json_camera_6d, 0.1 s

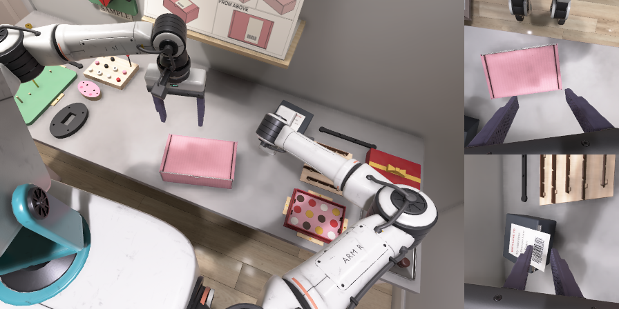R 161 -73 874, 27 -6 96, -45 88 18, 34. L -136 -98 741, -7 49 87, -99 -11 -2, 90. Base. Camera 1601, 7 -49 -87
{"right": {"position": [0.161, -0.073, 0.874], "rotation": [0.853, 0.479, -0.206, -0.449, 0.876, 0.178], "gripper": 0.034}, "left": {"position": [-0.136, -0.098, 0.741], "rotation": [-0.089, 0.864, -0.496, -0.994, -0.112, -0.016], "gripper": 0.090}, "base": [0.000, 0.000, 0.000]}

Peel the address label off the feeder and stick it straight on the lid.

{"right": {"position": [0.167, -0.082, 0.879], "rotation": [0.852, 0.481, -0.206, -0.451, 0.875, 0.176], "gripper": 0.030}, "left": {"position": [-0.136, -0.098, 0.742], "rotation": [-0.089, 0.863, -0.497, -0.994, -0.112, -0.016], "gripper": 0.090}, "base": [0.000, 0.000, 0.000]}
